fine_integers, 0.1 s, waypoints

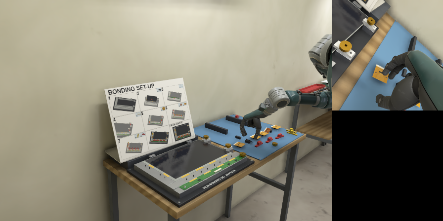R 242 -352 82, -1 1 -100, 65 -76 -1, 39, tips 15 20 125, 24 74 125, 6 74 126, -10 40 66, -22 40 59. Base. Camera 693 796 565, -5 -95 -30, -100 5 1
24220,-35171,8207,-29361,-10926,35,3932,1524,1955,12461,2392,7357,12533,620,7417,12570,-975,4012,6568,-2176,3958,5897,0,0,0

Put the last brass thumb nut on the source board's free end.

20126,-36971,8207,-28385,-13334,-97,3936,1536,1948,12459,2390,7361,12530,617,7422,12567,-978,4006,6557,-2140,3975,5853,-17,3,-9
